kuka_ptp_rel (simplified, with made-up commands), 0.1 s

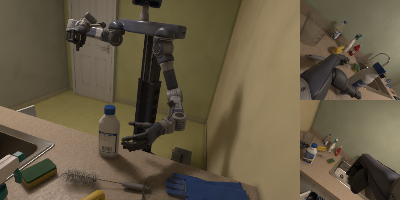R joints 48 99 -70 116 65 -57 53, 490 -40 1291, 32 27 -91, 81 43 41, 0, tips 21 44 80, 17 47 124, 6 44 75, -10 40 66, -22 39 60. L joints 77 32 -48 63 107 -55 -3, 558 411 1047, 53 -84 -13, -84 -54 4, 96, tips 15 13 123, 21 -106 124, 4 -107 125, -13 -107 122, -28 -104 102. Torso joints 710. Camera 991 796 1437, -76 -53 -39, -61 79 12

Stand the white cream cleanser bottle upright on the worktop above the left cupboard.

L: PTP_REL {A1 0.56, A2 0.46, A3 0.35, A4 -0.22, A5 0.00, A6 -0.98, A7 0.19}
